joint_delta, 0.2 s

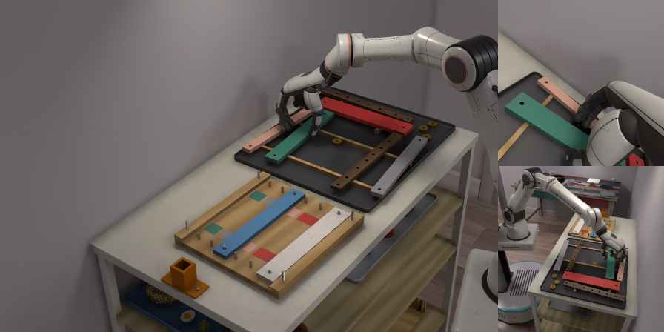R joints 36 32 80 13 40 -48, 696 -371 52, 1 0 -100, 97 -24 1, 53, tips 21 29 176, 34 104 178, 9 104 178, -14 57 94, -30 55 84. Torso joints 378. Base. Camera 121 1349 1132, 33 -77 -55, -93 -37 -4

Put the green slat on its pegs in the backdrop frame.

R500505510517482492501t500500500i500500500m500500500r500500500l500500500
